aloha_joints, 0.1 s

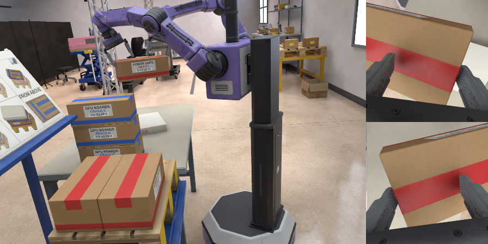R joints 158 0 56 87 -2 -72 120, 428 110 429, 23 25 -94, 62 71 34, 94. L joints 143 17 20 56 38 -129 14, 546 246 431, -24 -25 -94, 62 71 -35, 94. Torso joints 713. Base. Camera -476 1350 565, 51 -80 -32, -86 -51 -9
[2.493, 0.292, 0.349, 0.979, 0.665, -2.258, 0.243, 1.00, 2.764, 0.001, 0.983, 1.526, -0.033, -1.254, 2.091, 1.00, 0.713, 0.000, 0.000, 0.000]

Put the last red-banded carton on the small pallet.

[2.490, 0.292, 0.368, 0.990, 0.712, -2.275, 0.265, 1.00, 2.770, 0.015, 0.979, 1.537, -0.062, -1.188, 2.079, 1.00, 0.713, -0.021, -0.001, 0.062]
